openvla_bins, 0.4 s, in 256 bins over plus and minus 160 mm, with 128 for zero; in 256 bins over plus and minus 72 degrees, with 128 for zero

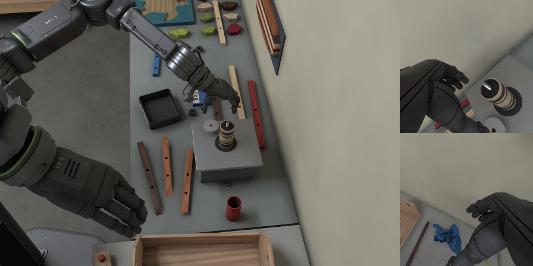R -123 92 528, -1 60 80, 99 12 -9, 81, tips 13 -10 103, 18 89 104, 3 90 105, -11 90 102, -24 88 86. L 55 -65 1188, 0 60 80, -100 5 -4, 70, tips 12 2 105, 18 -80 106, 3 -80 106, -11 -80 102, -23 -79 90. Base. Camera 1147, 0 -60 -80

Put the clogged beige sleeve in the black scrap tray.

129 129 128 128 128 128 255 128 128 128 128 128 128 128 128 128 128 128 128 128 128 128 140 146 130 128 129 131 220 128 128 128 127 128 128 128 128 128 128 128 128 128 127 127 128 128 128
